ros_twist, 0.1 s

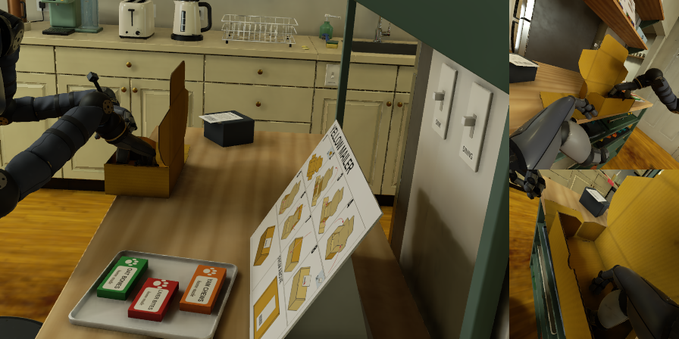R 474 -29 877, -1 -2 -100, 75 66 -2, 31, tips 15 24 124, 23 71 125, 6 71 125, -10 40 66, -21 39 59. L 352 236 906, -14 -89 -43, -95 24 -21, 63, tips 15 -8 125, 24 -86 125, 6 -86 125, -10 -41 66, -21 -39 59. Base. Camera 751 -1356 1425, 1 94 -35, 100 1 5

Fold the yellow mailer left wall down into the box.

right_twist: {linear: {x: 0.000, y: 0.000, z: 0.000}, angular: {x: 0.00, y: 0.00, z: 0.00}}
right_gripper: {position: 0.030}
right_thumb: {thumb_x: 0.000, thumb_y: 0.000, thumb_z: 0.000}
right_index: {index_x: 0.000, index_y: 0.000, index_z: 0.000}
right_middle: {middle_x: 0.000, middle_y: 0.000, middle_z: 0.000}
right_ring: {ring_x: 0.000, ring_y: 0.000, ring_z: 0.000}
right_little: {little_x: 0.000, little_y: 0.000, little_z: 0.000}
left_twist: {linear: {x: 0.000, y: 0.000, z: 0.000}, angular: {x: 0.00, y: 0.00, z: 0.00}}
left_gripper: {position: 0.063}
left_thumb: {thumb_x: 0.000, thumb_y: 0.000, thumb_z: 0.000}
left_index: {index_x: 0.000, index_y: 0.000, index_z: 0.000}
left_middle: {middle_x: 0.000, middle_y: 0.000, middle_z: 0.000}
left_ring: {ring_x: 0.000, ring_y: 0.000, ring_z: 0.000}
left_little: {little_x: 0.000, little_y: 0.000, little_z: 0.000}
cmd_vel: {linear: {x: 0.000, y: 0.000}, angular: {z: 0.00}}
